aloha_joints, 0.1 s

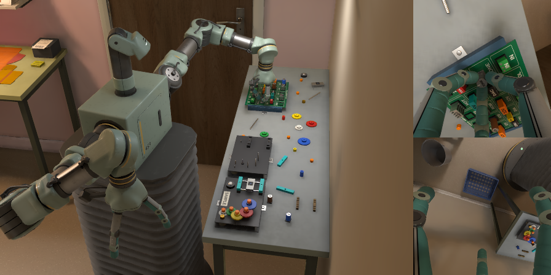R joints 170 77 -131 113 -134 163 54, 285 -443 321, 0 0 -100, 0 100 0, 142, tips 0 -82 147, 71 41 147, -71 41 147. L joints 47 99 -61 92 -115 95 156, 279 650 49, -7 3 -100, -98 -19 6, 12, tips 0 14 146, 12 -7 146, -12 -7 146. Torso joints 344. Base. Camera 788 -1107 1164, -33 74 -59, 92 38 -4
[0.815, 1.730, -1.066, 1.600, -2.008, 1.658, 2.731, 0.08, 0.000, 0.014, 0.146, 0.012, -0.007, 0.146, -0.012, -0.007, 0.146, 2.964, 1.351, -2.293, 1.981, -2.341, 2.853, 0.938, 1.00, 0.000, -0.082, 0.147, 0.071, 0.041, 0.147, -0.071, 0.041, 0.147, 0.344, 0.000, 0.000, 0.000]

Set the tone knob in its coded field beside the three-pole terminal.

[0.812, 1.726, -1.075, 1.597, -2.004, 1.643, 2.738, 0.00, 0.000, 0.009, 0.144, 0.007, -0.004, 0.143, -0.006, -0.004, 0.143, 2.964, 1.351, -2.293, 1.980, -2.341, 2.853, 0.939, 1.00, 0.000, -0.082, 0.147, 0.071, 0.041, 0.147, -0.071, 0.041, 0.147, 0.344, 0.000, 0.000, 0.000]
